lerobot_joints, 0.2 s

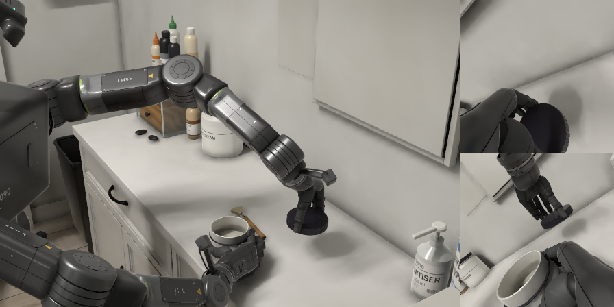R joints 79 6 -115 61 44 32 112, 502 198 48, -46 86 -20, 87 49 10, 96, tips 12 -13 122, 22 100 126, 4 99 126, -12 97 122, -28 104 102. L joints 110 18 -126 59 -100 80 -69, 670 266 96, 0 0 -100, -37 -93 0, 89, tips 15 4 125, 21 -101 126, 3 -100 126, -13 -98 122, -28 -96 107. Torso joints 193. Camera 780 -892 811, -22 87 -43, 97 24 -1
{"right_j1.pos": 79.4, "right_j2.pos": 5.6, "right_j3.pos": -114.6, "right_j4.pos": 60.7, "right_j5.pos": 44.5, "right_j6.pos": 32.1, "right_j7.pos": 111.9, "right_grip.pos": 100, "right_thumb_x.pos": 12.2, "right_thumb_y.pos": -12.7, "right_thumb_z.pos": 122.3, "right_index_x.pos": 22.3, "right_index_y.pos": 100.4, "right_index_z.pos": 125.9, "right_middle_x.pos": 3.7, "right_middle_y.pos": 98.7, "right_middle_z.pos": 125.6, "right_ring_x.pos": -12.3, "right_ring_y.pos": 97.3, "right_ring_z.pos": 121.6, "right_little_x.pos": -28.4, "right_little_y.pos": 104.4, "right_little_z.pos": 101.6, "left_j1.pos": 109.7, "left_j2.pos": 18.4, "left_j3.pos": -125.6, "left_j4.pos": 59.3, "left_j5.pos": -100.1, "left_j6.pos": 79.9, "left_j7.pos": -69.2, "left_grip.pos": 93, "left_thumb_x.pos": 14.8, "left_thumb_y.pos": 4.1, "left_thumb_z.pos": 125.3, "left_index_x.pos": 21.3, "left_index_y.pos": -100.9, "left_index_z.pos": 125.7, "left_middle_x.pos": 3.2, "left_middle_y.pos": -99.5, "left_middle_z.pos": 126.1, "left_ring_x.pos": -12.8, "left_ring_y.pos": -97.6, "left_ring_z.pos": 121.6, "left_little_x.pos": -27.8, "left_little_y.pos": -96.0, "left_little_z.pos": 106.6, "t1.pos": 193.0}

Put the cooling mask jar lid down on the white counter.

{"right_j1.pos": 78.9, "right_j2.pos": 5.5, "right_j3.pos": -114.4, "right_j4.pos": 60.2, "right_j5.pos": 44.3, "right_j6.pos": 32.8, "right_j7.pos": 111.4, "right_grip.pos": 86, "right_thumb_x.pos": 10.7, "right_thumb_y.pos": 44.3, "right_thumb_z.pos": 121.3, "right_index_x.pos": 20.2, "right_index_y.pos": 73.8, "right_index_z.pos": 128.8, "right_middle_x.pos": 5.2, "right_middle_y.pos": 82.8, "right_middle_z.pos": 125.6, "right_ring_x.pos": -12.7, "right_ring_y.pos": 95.8, "right_ring_z.pos": 121.9, "right_little_x.pos": -28.4, "right_little_y.pos": 104.4, "right_little_z.pos": 101.6, "left_j1.pos": 104.2, "left_j2.pos": 17.1, "left_j3.pos": -125.9, "left_j4.pos": 53.1, "left_j5.pos": -102.3, "left_j6.pos": 73.2, "left_j7.pos": -73.9, "left_grip.pos": 77, "left_thumb_x.pos": 17.6, "left_thumb_y.pos": -51.0, "left_thumb_z.pos": 120.3, "left_index_x.pos": 19.1, "left_index_y.pos": -70.3, "left_index_z.pos": 128.6, "left_middle_x.pos": 5.3, "left_middle_y.pos": -84.0, "left_middle_z.pos": 125.9, "left_ring_x.pos": -12.8, "left_ring_y.pos": -97.4, "left_ring_z.pos": 121.7, "left_little_x.pos": -28.1, "left_little_y.pos": -97.4, "left_little_z.pos": 105.8, "t1.pos": 192.8}
